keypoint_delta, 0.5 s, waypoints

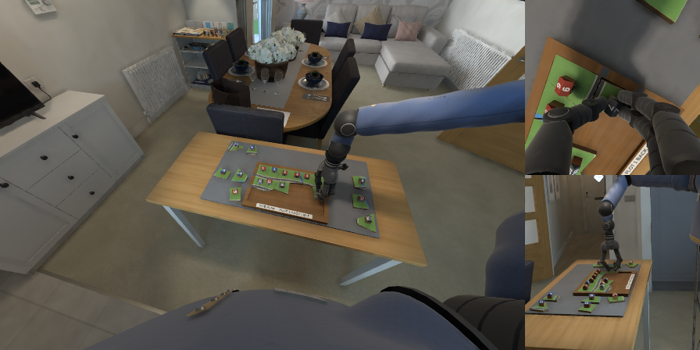R 275 696 479, -1 100 -3, 18 -3 -98, 16, tips 0 -20 176, 15 18 178, -15 20 178. Base. Camera 756, 0 77 64, 100 0 0

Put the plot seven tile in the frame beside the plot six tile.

R502507502503499485497500516t500505499i500497499m500494498 B500500500
